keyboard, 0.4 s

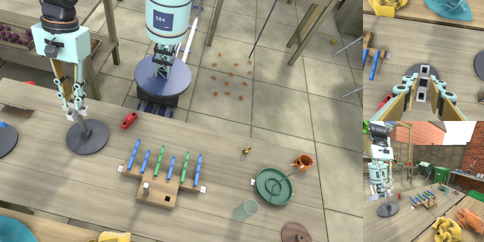R -287 633 470, -6 96 -29, -98 0 20, 25. Base. Camera 1679, 10 83 55, 99 -12 0

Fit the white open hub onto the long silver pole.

> a1 f9 x24
